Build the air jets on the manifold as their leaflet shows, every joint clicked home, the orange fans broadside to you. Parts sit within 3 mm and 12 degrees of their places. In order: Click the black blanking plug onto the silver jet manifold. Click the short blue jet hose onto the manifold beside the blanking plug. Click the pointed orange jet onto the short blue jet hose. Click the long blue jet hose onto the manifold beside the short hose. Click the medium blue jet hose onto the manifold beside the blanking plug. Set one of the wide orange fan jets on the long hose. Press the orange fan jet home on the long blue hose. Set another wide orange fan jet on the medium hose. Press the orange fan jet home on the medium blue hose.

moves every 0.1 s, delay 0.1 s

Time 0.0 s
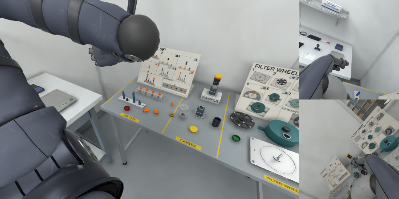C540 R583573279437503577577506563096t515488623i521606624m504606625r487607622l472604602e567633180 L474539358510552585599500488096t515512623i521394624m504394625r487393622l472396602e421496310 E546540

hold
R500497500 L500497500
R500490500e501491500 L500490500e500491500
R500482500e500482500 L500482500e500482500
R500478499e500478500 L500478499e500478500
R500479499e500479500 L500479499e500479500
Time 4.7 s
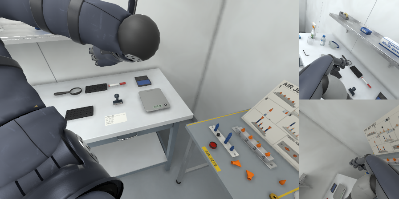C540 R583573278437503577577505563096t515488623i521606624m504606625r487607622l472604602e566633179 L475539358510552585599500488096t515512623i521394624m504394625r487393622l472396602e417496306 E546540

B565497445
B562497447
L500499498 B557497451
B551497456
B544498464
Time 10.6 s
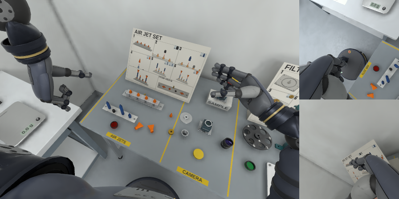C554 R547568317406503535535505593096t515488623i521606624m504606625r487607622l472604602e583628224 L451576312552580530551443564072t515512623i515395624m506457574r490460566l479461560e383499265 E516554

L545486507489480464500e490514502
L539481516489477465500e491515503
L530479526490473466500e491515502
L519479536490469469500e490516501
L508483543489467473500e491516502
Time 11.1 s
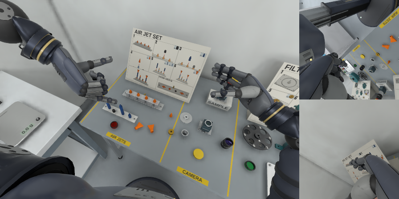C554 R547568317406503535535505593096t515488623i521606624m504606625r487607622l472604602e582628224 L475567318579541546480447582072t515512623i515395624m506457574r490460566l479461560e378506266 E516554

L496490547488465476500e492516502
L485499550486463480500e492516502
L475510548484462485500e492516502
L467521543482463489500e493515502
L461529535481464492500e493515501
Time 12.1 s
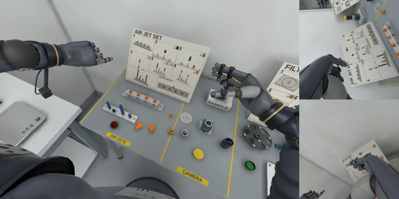C554 R547568317406503535535505593096t515488623i521606624m504606625r487607622l472604602e583628224 L446584358499562579400502497072t515512623i515395624m506457574r490460566l479461560e372521269 E516554

L481526490483490503500e496510500
L487520489485494502500e497509500
L492516488486497502500e497508500
L496511488488500501500e498508500
L499507488489502500500e498507500
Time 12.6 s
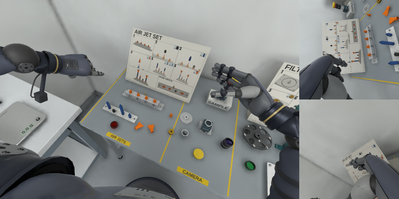C554 R547568317406503535535506593096t515488623i521606624m504606625r487607622l472604602e583628224 L436599351484582554402494481072t515512623i515395624m506457574r490460566l479461560e370526269 E516554

L502504489491503499500e498506500
L504502490492504498500
L505500491493505498500
L505498492494505498500
L505498493496505497500
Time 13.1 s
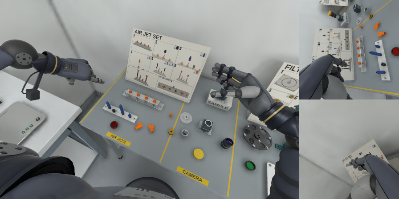C554 R547568317406503535535505593096t515488623i521606624m504606625r487607622l472604602e583628224 L438601345489591540401493489072t515512623i515395624m506457574r490460566l479461560e369530269 E516554

L505498494497505497500
L504498495497504498500
L504498496497503498500
L503498497498502498500
L502499498
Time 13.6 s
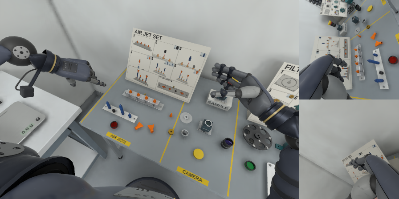C554 R547568317406503535535505593096t515488623i521606624m504606625r487607622l472604602e583628224 L440600341496594535400497497072t515512623i515395624m506457574r490460566l479461560e368532269 E516554

hold
hold
hold
L501503501499500500500t500493502i500513502
L502507501498500499500t500488502i500517502
L502510501497500499500t500489501i500516501
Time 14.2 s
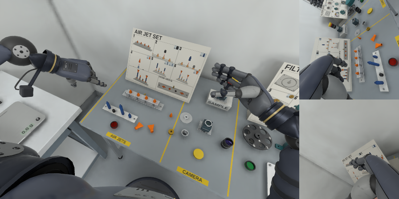C554 R547568317406503535535505593096t515488623i521606624m504606625r487607622l472604602e583628224 L441601341498594534400498498069t515511623i515397624m506457574r490460566l479461560e368533270 E516554

L503513502496500499500t500489500i500511500
L504515502496501499500t500491499i500511500
L505517503495501499500t500490500i500512500
L505520503494500499500t500489500i500512500
L506522503494500498500t500489500i500511500
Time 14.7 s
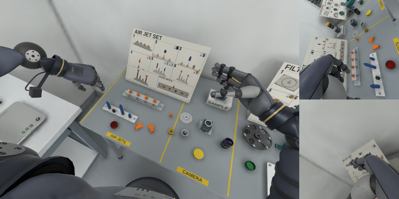C554 R547568317406503535535505593096t515488623i521606624m504606625r487607622l472604602e583628224 L443608342500596526400500499040t515493624i515421626m506457574r490460566l479461560e368542275 E516554

L506522503494500498500t500490500i500506500
L506522502494500499500t500491500i500504500
L506522503494500499500t500498500
L506522503494500499500t500491498i501513497m500500499r500500499l500499498
L506522503494500498500t500497500i500501500m500499500r499500500l500500499
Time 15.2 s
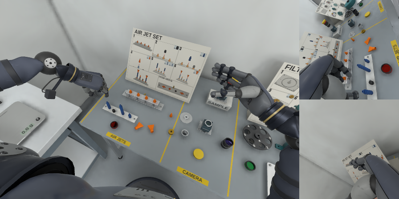C554 R547568317406503535535505593096t515488623i521606624m504606625r487607622l472604602e583628224 L446621343503599514400503499021t515480625i515431626m506457574r490460566l479461560e370556281 E516554

L506522503494501498500t500498500i499500500
L506522503494501499500t501488498i501508498m500500499r500500499l500500499
L506522504494500499500t500499500i500497500m500500501r501500500l500500501
L506522503493500498500
L506522503494500498500t499505501m500500501r500500501l500500501
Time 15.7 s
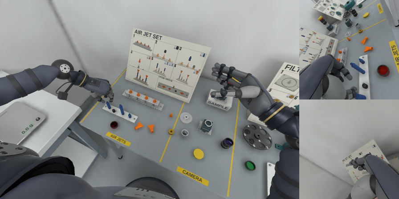C554 R547568317406503535535506593096t515488623i521606624m504606625r487607622l472604602e583628224 L450633344506600502400506499007t516470623i516440624m506457573r490460565l479461559e375570286 E516554

L505520503495500499500
L504518502495500499500
L504515501497500499500
L503512501498500500500
L501509500
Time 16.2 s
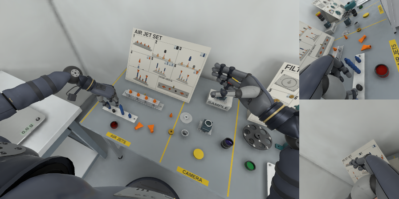C554 R547568317406503535535506593096t515488623i521606624m504606625r487607622l472604602e583627224 L453644345509599492400509499016t515475624i516432625m506456574r490460566l478461560e380580289 E516554

L500507500
hold
hold
hold
L500506500
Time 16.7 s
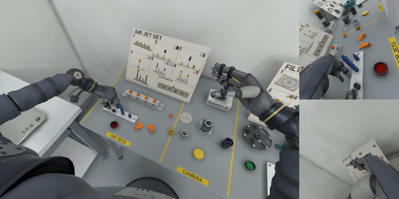C554 R547568317406503535535505593096t515488623i521606624m504606625r487607622l472604602e583628224 L453647345508599491400508498016t515475624i516432625m506456574r490460566l478461560e382582290 E516554

L499513500
L499515500
L499512500
L500506500
hold
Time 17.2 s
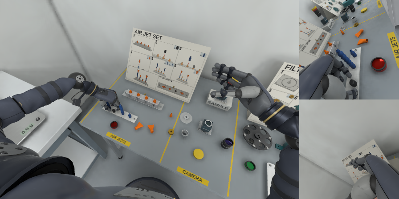C554 R547568317406503535535506593096t515488623i521606624m504606625r487607622l472604602e583628224 L452653345508599491400508498016t515475624i516432625m506456574r490460566l478461560e383585290 E516554

hold
Lt500496500i499503500
L500500500t500495500i499504500
Lt500495500i500504500
Lt500496500i500505500
Lt500497500i501505500
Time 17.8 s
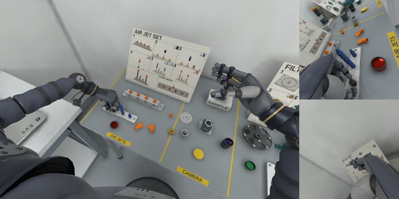C554 R547568317406503535535506593096t515488623i521606624m504606625r487607622l472604602e583628224 L452653345508599491400508498009t515470624i515435625m506457574r490460566l478461560e383585290 E516554

Lt500497500i500505500
Lt500496500i501505500
Lt500496500i500505500
Lt500498499i500503499
Lt500493498i501508497m500500498r500500498l501500498
Lt501488496i502513495m500500497r500500497l501500497
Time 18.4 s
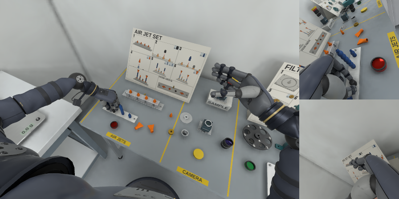C554 R547568317406503535535505593096t515488623i521606624m504606625r487607622l472604602e583628224 L453653345508599491400508498004t515467625i515440626m506457574r490460566l478461560e383585290 E516554

Lt501487496i502514495
L500498500t502486496i503514495m500500497r500500497l501500497
L501488500t501487496m500500497r500500497
L505477502500499500500m500500497l501500498
L518472508500494500500m500500497r500500497l500500498
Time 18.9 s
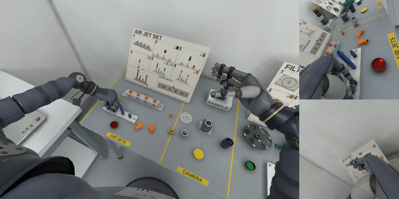C554 R547568317406503535535506593096t515488623i521606624m504606625r487607622l472604602e583628224 L453651345508599491400508498002t515465624i517441625m506456570r490460562l479461556e383584290 E516554

L532474513500489500500
L542482517500487500500t502487496m500500497r500499497l500500498
L547491519500485500500
L548496519500485500500m500500497l500499498
L548496519501485499500r499499498
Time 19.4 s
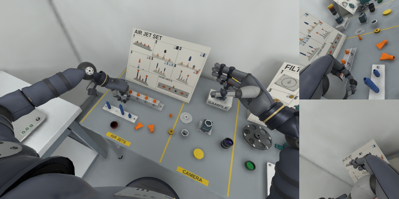C554 R547568317406503535535506593096t515488623i521606624m504606625r487607622l472604602e583628224 L471640353510599493403508479002t515465624i517441625m506456566r491459558l479461553e388587297 E516554

L546497518501485499500
L543499517500486500500m500499498r499499499l500499499
L531504512500490500500
L517509507501494500500
L506507503t503487495i501513495r500498499l500499499
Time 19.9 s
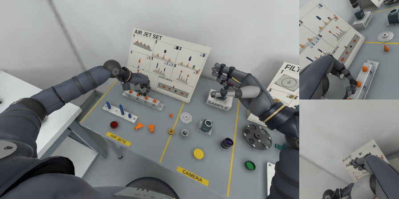C554 R547568317406503535535506593096t515488623i521606624m504606625r487607622l472604602e582628224 L494640362511599495411508455002t515465624i517441625m507455563r490458556l478459551e404594306 E516554

hold
hold
hold
L499501500t502484495i502516494m500500501r500500501l501500501
L499502500501500501500t503474489i505525488
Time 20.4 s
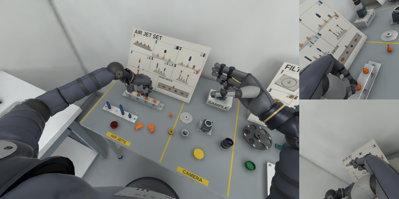C554 R547568317406503535535505593096t515488623i521606624m504606625r487607622l472604602e583628224 L496641363512599497412509453002t516465624i516442625m507455562r490457555l478458550e406596306 E516554

L498502500502500501500t504470487i506529486
L498503500502500501500i506529485
L499504500r500500499
L500506499t503471486
L500509499t502471486
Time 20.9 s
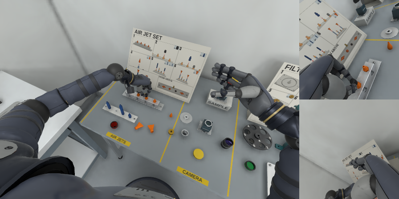C554 R547568317406503535535505593096t515488623i521606624m504606625r487607622l472604602e583628224 L495643363510599499412509453001t517464624i516442625m507455563r490457556l478458551e405596306 E516554

L500512499
L499515498
L499518498
L499517498
L500512498
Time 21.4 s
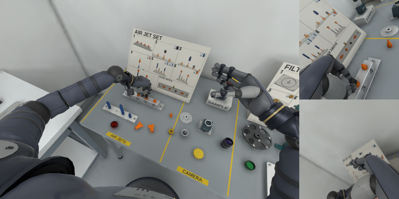C554 R547568317406503535535505593096t515488623i521606624m504606625r487607622l472604602e583628224 L495646364511599500412510453000t517463623i516442625m507455563r490457556l478458551e406597306 E516554

L500507498
L501502498
L501498498
L501495498
hold
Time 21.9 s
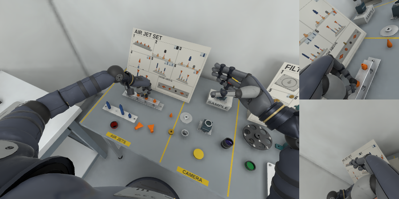C554 R547568317406503535535506593096t515488623i521606624m504606625r487607622l472604602e583627224 L495645363510599499412509453000t516463623i516442625m507455563r490457556l478458551e405597305 E516554

L501496499
hold
hold
L501497499t502478491i505523490
L501498499t500492498i501508498
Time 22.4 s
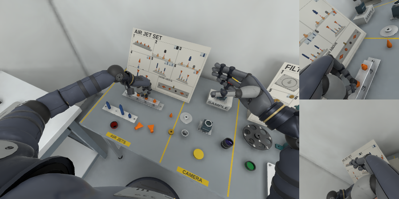C554 R547568317406503535535506593096t515488623i521606624m504606625r487607622l472604602e583627224 L495645363510600499412508453000t516463623i516442625m507455563r490457556l478458551e405597305 E516554

L501499499t500501500i500499500
Lt500502500i500498500
Lt501502499i500497499
Lt501503499i500496499
Lt500508500i500492500m500500502r500502503l500501501
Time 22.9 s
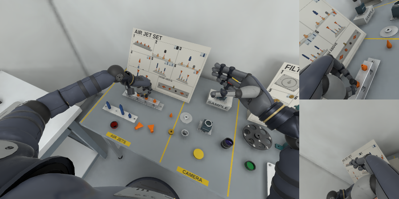C554 R547568317406503535535505593096t515488623i521606624m504606625r487607622l472604602e583628224 L495645363510599499412509453005t516467624i516439625m507455563r490457556l478458551e406597305 E516554

L499499499t499508501i499494501m500501507r500503504l501502505
L497492497t499505501m500500505r500502507l500501504
L494484493500501501500t499502501m500501504l500501503
L486486481501504502500m500500502r500501503l500500502
L478494470501507503500r500500502
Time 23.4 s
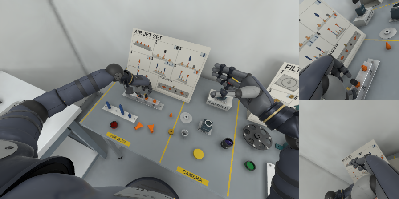C554 R547568317406503535535506593096t515488623i521606624m504606625r487607622l472604602e583628224 L494641362510600499412508454016t516475624i515431626m507456569r490460562l478460556e403595305 E516554

L473499464500508504500m500500502r500500502l500500502
L472502463500509504500m500500502r500500502
L474504465500508504500m500500502r500500502l500500502
L477504468500507504500m499500502
L484508478500505503500m499500502
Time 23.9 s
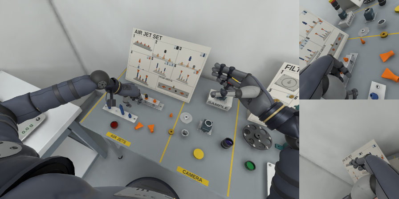C554 R547568317406503535535505593096t515488623i521606624m504606625r487607622l472604602e583628224 L480640343503600500406502467016t515475625i515431626m507457572r490460565l478460558e388587296 E516554

L491511489500503501500m500500502l501501501
L497508496
hold
hold
hold
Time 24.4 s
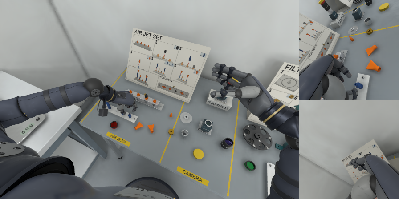C554 R547568317406503535535506593096t515488623i521606624m504606625r487607622l472604602e583628224 L475644337500600500404500472016t515475625i515432626m507457574r490460566l479461560e384584292 E516554

L500510500
L500520500
L500521500
L499518500
L500511499
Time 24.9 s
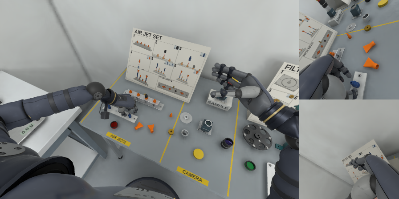C554 R547568317406503535535506593096t515488623i521606624m504606625r487607622l472604602e583627224 L475650337500600500404500472016t515475625i515432626m507457574r490460566l479461560e385587291 E516554

hold
hold
hold
Lt500494500i501506500
hold
Li501506500
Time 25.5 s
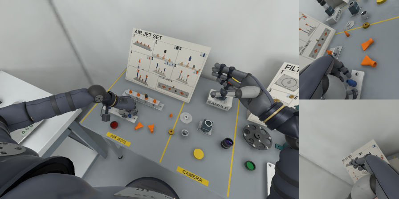C554 R547568317406503535535505593096t515488623i521606624m504606625r487607622l472604602e583628224 L475653337500600500404500472015t515474625i515433626m507457574r490460566l479461560e385588291 E516554

Lt500495500i500506500
Lt500495500i500506500
Li500506500
Lt500498499i501504499
Lt500492498i501509497m500500499r500500498l500500499
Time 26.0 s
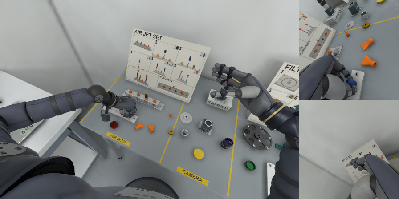C554 R547568317406503535535505593096t515488623i521606624m504606625r487607622l472604602e583628224 L475653337500600500404500472004t515467625i516440626m507457574r490460566l479461560e385588291 E516554

Lt501487496i502513495m500500497r500500497l500500497
Lt501484495i502514495l501500497
L500494500t502483495i503515495m500500497r500500497
L500483500m500500497r500500497l501499497
L501470503500499500500t502484495m500500497
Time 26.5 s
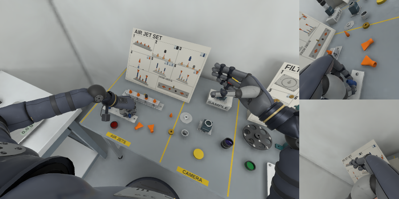C554 R547568317406503535535506593096t515488623i521606624m504606625r487607622l472604602e583628224 L475652337500600500404500472002t515466625i516442626m507456571r490460563l479461557e385588291 E516554

L503461508500498500500t502485495i502516494m500500497r500500497
L505463517500495500500m500500497r500500497l500500498
L509472529499492500500e512499518
L512486539499489500500m500500497r500499497l500500498
L514501543500488500500
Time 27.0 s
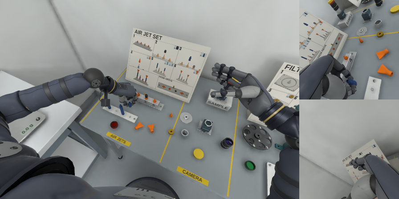C554 R547568317406503535535505593096t515488623i521606624m504606625r487607622l472604602e583628224 L477635345500600500406500465002t515466625i517442626m507456566r490460559l479460553e386584296 E516554

L514510542500488500500
L512511540500488500500m500499498r499499499l500499499
L509512531501490501500
L506515518501494501500
L503512508t503485495r500498499l500499499
